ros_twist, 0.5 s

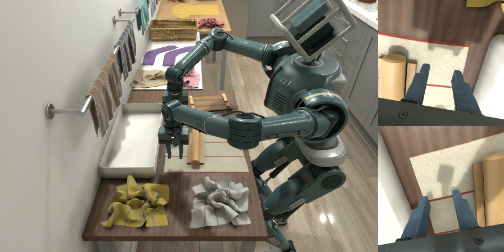R 532 -96 63, 0 0 -100, -100 0 0, 34. L 525 165 62, 0 2 -100, 100 -8 0, 33. Base. Camera 457 972 819, 1 -80 -61, -100 0 -2

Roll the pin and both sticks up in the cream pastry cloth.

right_twist: {linear: {x: 0.021, y: -0.021, z: -0.047}, angular: {x: 0.00, y: 0.00, z: 0.00}}
right_gripper: {position: 0.034}
left_twist: {linear: {x: 0.036, y: -0.032, z: -0.050}, angular: {x: 0.00, y: 0.00, z: 0.12}}
left_gripper: {position: 0.033}
cmd_vel: {linear: {x: 0.000, y: 0.000}, angular: {z: 0.000}}
